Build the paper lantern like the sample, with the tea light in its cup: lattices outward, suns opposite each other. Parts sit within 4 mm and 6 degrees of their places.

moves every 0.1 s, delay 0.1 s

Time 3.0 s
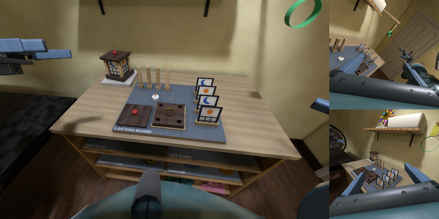C544 R577532299444506583577467554110e605594217 L441526323596507527528456414110e390584266

hold
B501499496
B505495484
B509489469
B513483454
B516479443
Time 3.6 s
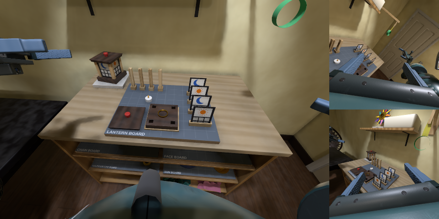C544 R577532299444506583577467554110e605594218 L441526323596507527528456415110e389584263

B518477434
B520476429
B520475428
B519476432
B516478439
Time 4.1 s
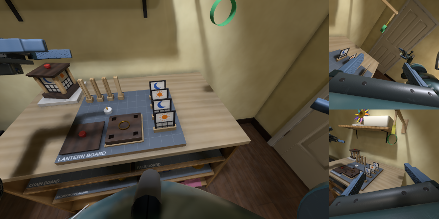C544 R577532299444506583577467554110e604594218 L441526323596507527528456415110e388584261

B514482450
B511487462
B506493477
hold
hold
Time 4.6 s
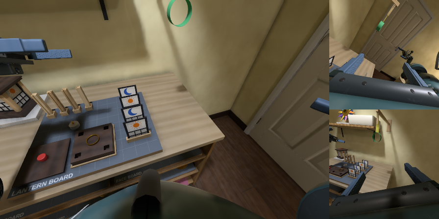C544 R577532299444506583577467554110e605594217 L441526323596507527528456415110e389584265

hold
hold
hold
hold
L493511502499499505495
L486523505498498510489
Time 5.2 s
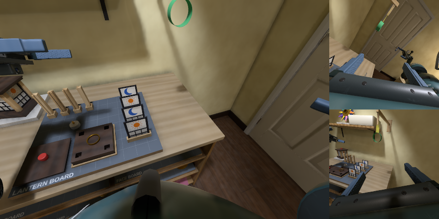C544 R577532299444506583577467554110e605594217 L441526323596507527528456415110e390584266

L480532506497497514500
L478537507496496517493
L477538507496496518500
L476539507496496517493
L475538507496496517500e490494489
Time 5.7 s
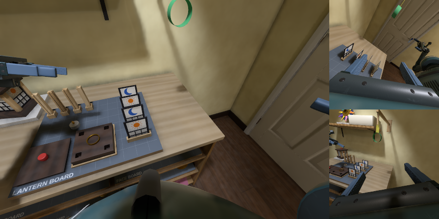C544 R577532299444506583577467554110e605594217 L431543326589533532543461419092e383581259

L475538507496496518494e492494491
L475537507496496518500
L475537507496496518493
L475537507496496517500
L475537507496496517494
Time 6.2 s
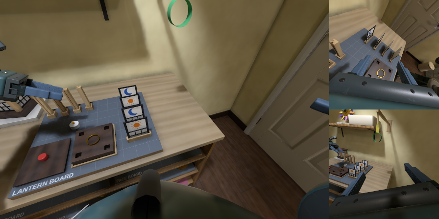C544 R577532299444506583577467554110e605594217 L417564330571562534560473425072e378578254

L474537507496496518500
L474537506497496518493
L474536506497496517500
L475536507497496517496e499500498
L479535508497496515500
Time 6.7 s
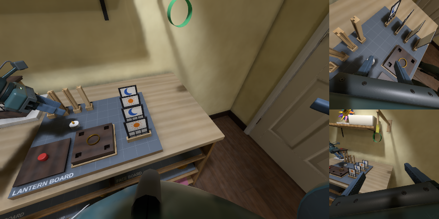C544 R577532299444506583577467554110e605594217 L403584334545583533571489431059e375575250

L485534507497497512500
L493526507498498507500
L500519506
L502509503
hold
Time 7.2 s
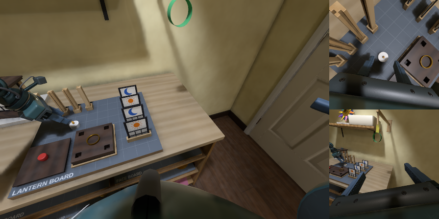C544 R577532299444506583577467554110e605594217 L397599337528591531575499434055e376576250

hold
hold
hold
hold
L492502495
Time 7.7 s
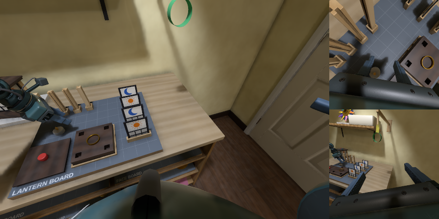C544 R577532299444506583577467554110e605594217 L397600337528591531575499434055e376577250

L485504490
L485504490499500501500
L489503493
L494502497
hold
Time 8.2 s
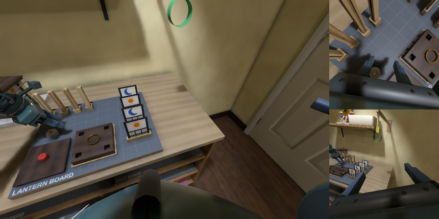C544 R577532299444506583577467554110e605594217 L392602334528591531575499434055e374575246

L500500500
hold
hold
L490500493
L480500487e495496485
L475500483500500499500
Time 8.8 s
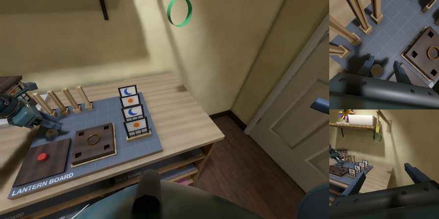C544 R577532299444506583577467554110e605594216 L388602332527591531575500434055e373575244

L477501484
L482501488
L487500492
L493500496
hold
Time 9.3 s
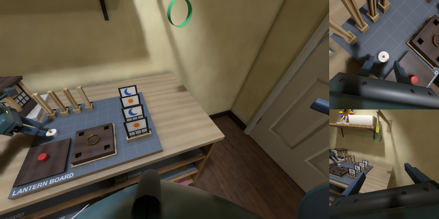C544 R577532299444506583577467554110e605594216 L378602325528591531575499434055e370572236

hold
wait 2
L503509503
L505518506500500500496
L506521507
L506518506
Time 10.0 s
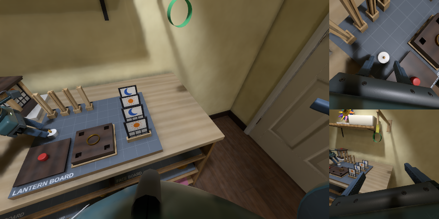C544 R577532299444506583577467554110e605594217 L379606326528591531575499434052e371573237

L505515505
L503511503
L502506502
hold
hold
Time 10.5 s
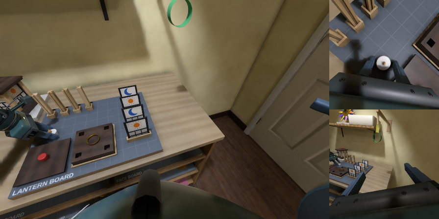C544 R577532299444506583577467554110e605594217 L382613329528591531575499434051e373576238

L500500500500500500480
hold
hold
hold
hold
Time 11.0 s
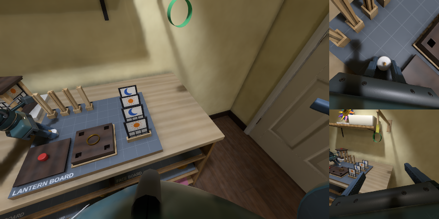C544 R577532299444506583577467554110e605594217 L382613329528591531575499434036e373576238

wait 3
L502488499
L507476498
L520474495e498497501
L532480493
L541487491
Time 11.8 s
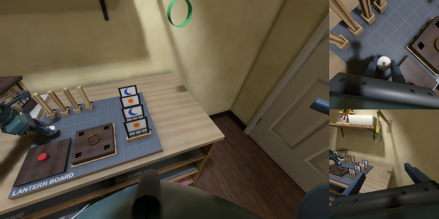C544 R577532299444506583577467554110e605594217 L386605328528591531575499434036e372574238

L546492490
L548495489
L547495490
L547494490e508511510
L546495490e510513513
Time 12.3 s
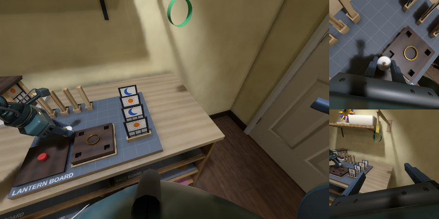C544 R577532299444506583577467554110e605594217 L410600322528591531575499434036e373576238

L542496491
L535498492
L523503495
L513508497
L505507499
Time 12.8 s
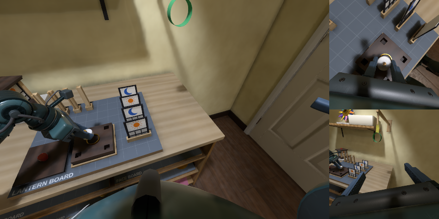C544 R577532299444506583577467554110e605594217 L430599318528591531575499434036e378582244

hold
hold
hold
hold
L500506501
L500511502
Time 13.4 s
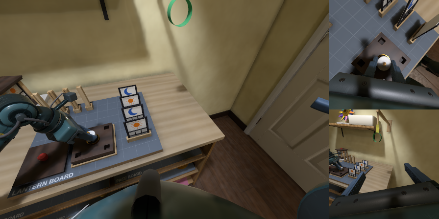C544 R577532299444506583577467554110e605594217 L431601317528591531575499434036e378583244

L500512501
L500509500
L500505500
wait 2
L500500500500500500500
hold
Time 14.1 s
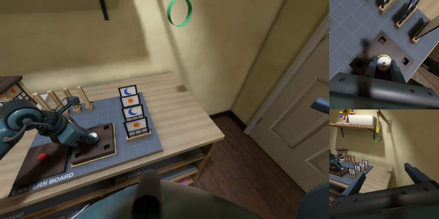C544 R577532299444506583577467554110e605594217 L431605318528591531575499434036e378584242

hold
hold
L500500500500500500512
hold
hold
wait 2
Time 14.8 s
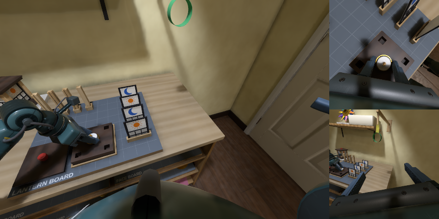C544 R577532299444506583577467554110e605594217 L431605318528591531575499434048e378584242

hold
L497485500499499500500
L494469501499497500500
L489462511499492500497
L485465521499486500500
L483475529499482499500e500485526
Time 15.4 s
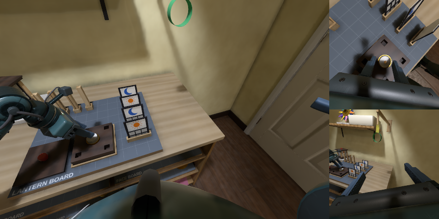C544 R577532299444506583577467554110e605594217 L428594320526591532579499438045e378580247

L484485532499481499497e501486523
L483489533500480500500
L483490533500480500497
L483491532500480500500
L483491532499480500500
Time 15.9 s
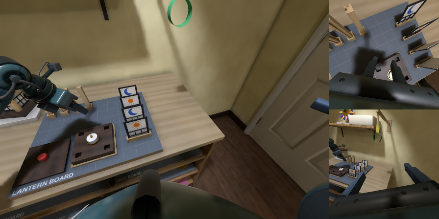C544 R577532299444506583577467554110e605594217 L419585336515591538595497470039e380575261

L483490533499481500500e509488525
L483490533500481500496
L483490532500480501500
L484491531500480501500e509482522
L485492529500482500500e508481520
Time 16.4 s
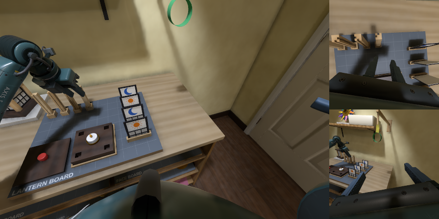C544 R577532299444506583577467554110e606594217 L410580354500592539600498506035e386569274

L486494526500484500500
L490501521500489500500
L494508514500494500497
L497508507
hold
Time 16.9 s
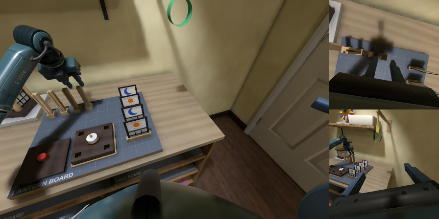C544 R577532299444506583577467554110e606594217 L404579367490593537595498531032e391563282

hold
hold
hold
L498511505501500502500
L496521510501499503495
L496524510501499502500
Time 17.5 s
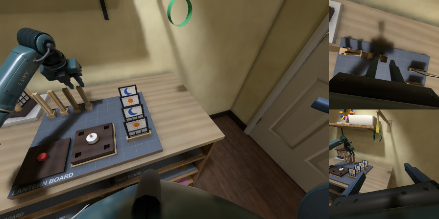C544 R577532299444506583577467554110e606594217 L404581368489592537595499531032e391564283

L497519508
L499510504
hold
hold
L500500500500500500483
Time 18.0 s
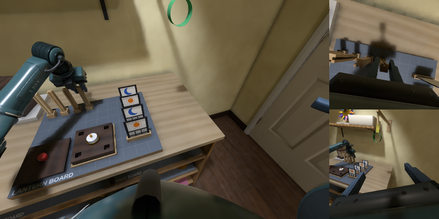C544 R577532299444506583577467554110e606594217 L403589371487592538595500532027e392566282

hold
hold
hold
hold
hold
L500485500
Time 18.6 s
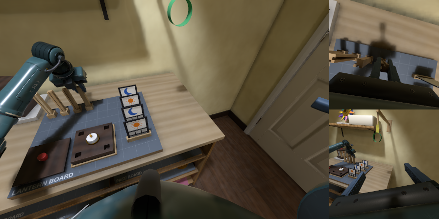C544 R577532299444506583577467554110e606594217 L403589371487592538595500532018e392566282

L501472498500501500500
L504475489500507500500
L507488480500514500500
L508496474500517500500
L509497472500519500500
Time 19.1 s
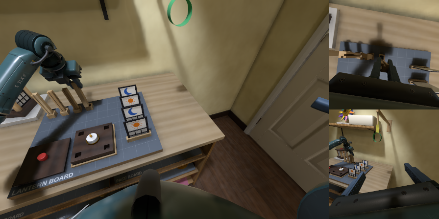C544 R577532299444506583577467554110e606594217 L405580366492591540598500518018e389563281

L509498472499519500500
L509498472499519500500
L510498471499519500500
L510498471500519500500e489505480
L509498471500519500500e489503480
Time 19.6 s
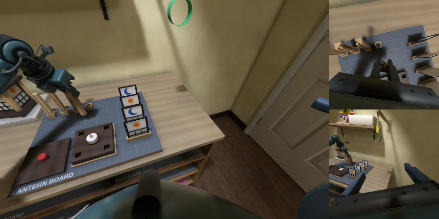C544 R577532299444506583577467554110e606594217 L410579350506592540599501483018e380565269

L509499471499519500500
L510498471499519499500
L510498471499519499500
L509498471500520500500
L509498471500520500500
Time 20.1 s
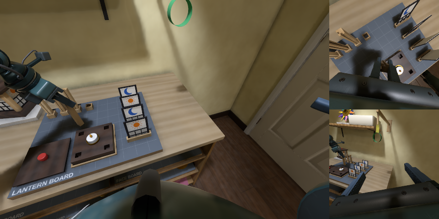C544 R577532299444506583577467554110e605594217 L415578334520592534586500450018e374565259

L510498470499519500500
L510498470499519500500
L509498470499519500500
L508498470499519500500
L509498470500519500500
